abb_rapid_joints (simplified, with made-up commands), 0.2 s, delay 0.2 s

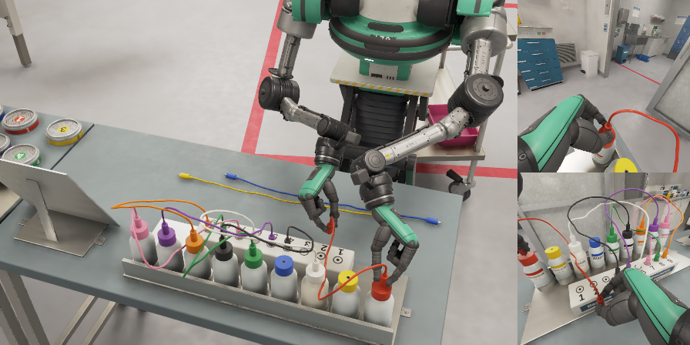R joints 23 13 -40 103 -12 -71 98, 550 -20 88, 42 49 -77, 76 -65 0, 2, tips 15 35 124, 16 60 125, 7 45 64, -10 43 57, -22 41 52. L joints 72 9 -71 51 11 -79 138, 729 132 160, 65 -12 -75, -19 -98 0, 1, tips 17 -35 124, 16 -57 126, 7 -45 63, -10 -43 56, -22 -42 51. Torso joints 333. Base. Camera 1526 182 1072, -72 -27 -64, -33 94 -3
T_ROB_R: MoveAbsJ [23.2,12.7,-39.6,102.5,-11.8,-70.9,98.4], v10, fine, tool0;
T_ROB_R: g_MoveTo 2.5;
T_ROB_R: Set_thumb [14.7,35.2,124.1];
T_ROB_R: Set_index [15.7,60.4,125.1];
T_ROB_R: Set_middle [6.6,44.8,64.3];
T_ROB_R: Set_ring [-10.1,42.6,57.0];
T_ROB_R: Set_little [-21.6,41.1,51.7];
T_ROB_L: MoveAbsJ [71.9,9.3,-70.6,51.4,11.5,-78.8,138.4], v10, fine, tool0;
T_ROB_L: g_MoveTo 1.4;
T_ROB_L: Set_thumb [17.3,-34.7,124.3];
T_ROB_L: Set_index [15.8,-57.3,125.8];
T_ROB_L: Set_middle [6.7,-44.8,62.7];
T_ROB_L: Set_ring [-10.1,-42.8,55.9];
T_ROB_L: Set_little [-21.9,-41.9,51.1];
Set_torso [333.4];
Set_base [0.0,0.0,0.0];

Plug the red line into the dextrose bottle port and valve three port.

T_ROB_R: MoveAbsJ [23.5,12.5,-39.5,101.9,-11.6,-70.7,98.3], v20, fine, tool0;
T_ROB_R: g_MoveTo 0.0;
T_ROB_R: Set_thumb [15.0,41.0,122.3];
T_ROB_R: Set_index [16.6,53.9,123.8];
T_ROB_R: Set_middle [6.5,44.9,63.9];
T_ROB_R: Set_ring [-10.3,43.1,56.4];
T_ROB_R: Set_little [-21.2,41.5,51.2];
T_ROB_L: MoveAbsJ [71.4,7.7,-70.8,48.0,11.2,-76.8,138.5], v80, fine, tool0;
T_ROB_L: g_MoveTo 0.0;
T_ROB_L: Set_thumb [18.7,-64.8,111.4];
T_ROB_L: Set_index [21.8,-27.3,110.7];
T_ROB_L: Set_middle [6.6,-44.8,62.6];
T_ROB_L: Set_ring [-10.3,-43.2,56.3];
T_ROB_L: Set_little [-21.5,-41.9,51.1];
Set_base [0.0,-0.1,0.0];
